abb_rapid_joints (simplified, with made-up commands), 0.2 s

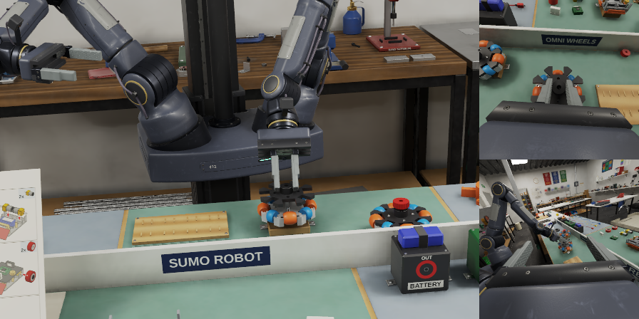R joints -42 -26 -85 104 42 90 74, 306 -362 339, 50 86 -7, 86 -51 -10, 110. L joints -25 40 2 117 53 -28 125, 524 10 97, 71 -18 -68, -25 -97 0, 27. Torso joints 524. Base. Camera 1892 -384 717, -91 20 -37, 23 97 -5
T_ROB_R: MoveAbsJ [-41.9,-26.5,-84.7,104.4,41.5,90.3,73.8], v10, fine, tool0;
T_ROB_R: g_MoveTo 110.0;
T_ROB_L: MoveAbsJ [-24.6,39.7,1.9,117.0,53.1,-28.4,124.9], v10, fine, tool0;
T_ROB_L: g_MoveTo 26.6;
Set_torso [523.8];
Set_base [0.0,0.0,0.0];

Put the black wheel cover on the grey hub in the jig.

T_ROB_L: MoveAbsJ [-23.9,40.4,2.4,117.1,51.8,-29.0,125.9], v30, fine, tool0;
T_ROB_L: g_MoveTo 20.9;
Set_base [-0.2,0.2,0.0];
